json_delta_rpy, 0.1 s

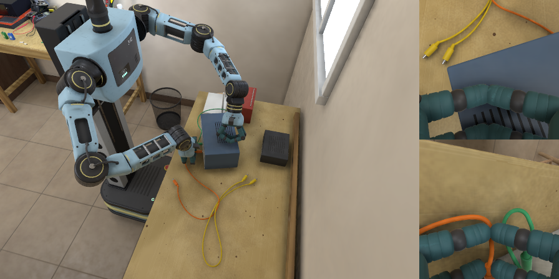R 402 -116 17, 4 41 -91, -21 90 39, 0, tips 19 -6 110, 19 8 110, -19 9 109, -19 -10 109. L 562 -91 106, 7 -52 -85, -100 -6 -5, 0, tips 19 4 108, 19 -6 109, -19 -5 105, -19 4 105. Base. Camera 654 -775 946, -16 62 -77, 96 28 2

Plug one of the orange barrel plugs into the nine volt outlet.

{"right": {"position": {"x": 0.8, "y": 0.0, "z": -0.1}, "thumb": {"thumb_x": 0.0, "thumb_y": 1.7, "thumb_z": -0.3}, "index": {"index_x": 0.0, "index_y": -2.8, "index_z": -2.1}, "middle": {"middle_x": 0.0, "middle_y": -1.6, "middle_z": -0.6}, "ring": {"ring_x": 0.0, "ring_y": 3.1, "ring_z": -2.2}}, "left": {"position": {"x": -0.4, "y": -0.5, "z": 0.4}, "thumb": {"thumb_x": 0.0, "thumb_y": 1.0, "thumb_z": 2.0}, "index": {"index_x": 0.0, "index_y": -2.4, "index_z": 3.6}, "middle": {"middle_x": 0.0, "middle_y": -2.1, "middle_z": 2.9}, "ring": {"ring_x": 0.0, "ring_y": 1.9, "ring_z": 2.9}}}
